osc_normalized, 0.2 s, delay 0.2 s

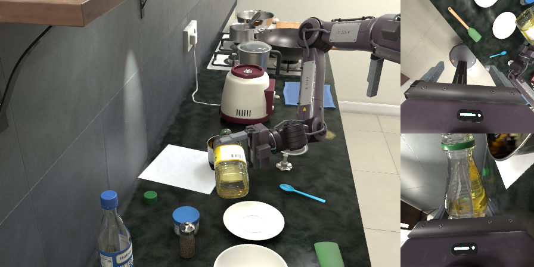R 470 -437 1027, 97 -22 -8, -6 6 -100, 73. L 373 -50 1304, 0 0 -100, 0 -100 0, 110. Camera 1090 353 1635, -50 -73 -48, -83 56 0

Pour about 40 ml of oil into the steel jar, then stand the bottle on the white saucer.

[0.001, 0.002, -0.013, -0.012, 0.020, 0.000, -0.23, 0.000, 0.000, 0.000, 0.000, 0.000, 0.000, -1.00]
